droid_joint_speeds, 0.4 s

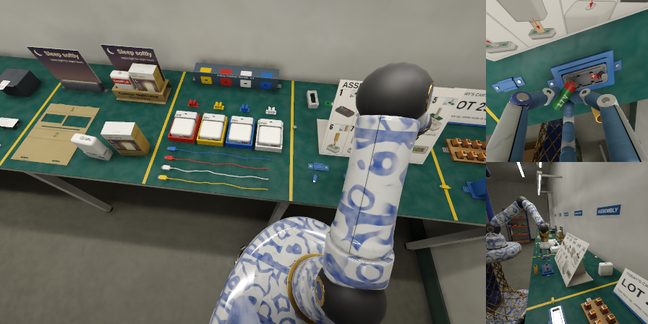R joints -23 48 -42 104 42 45 76, 518 -68 89, -1 -2 -100, -45 -89 2, 13, tips 0 -20 146, 8 9 142, -9 9 142. Torso joints 582. Base. Camera -2 180 787, 42 21 -88, 44 -90 0

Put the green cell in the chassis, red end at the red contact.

[0.05, 0.23, -0.25, -0.11, 0.31, 0.16, 1.10, 1.00, 0.000, 0.000, 0.000, 0.000, 0.000, 0.000, 0.000, 0.000, 0.000, -0.001, 0.000, 0.000, 0.000]
